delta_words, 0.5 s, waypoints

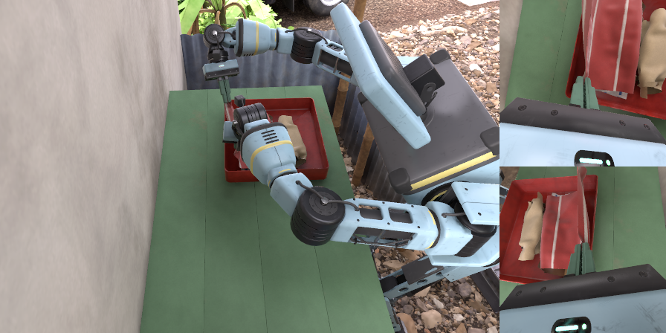R -76 851 1096, 20 72 -67, -95 -2 -31, 2. L -33 849 876, -17 87 46, 98 17 5, 2. Base. Camera 974, 0 73 68, 100 0 0

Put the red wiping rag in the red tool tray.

R right 48 down 34 away 2 tipaway 3 ccw 34 tipleft 2 close 2 L right 50 down 39 away 5 tipnear 6 ccw 1 tipleft 7 close 1 B500500500
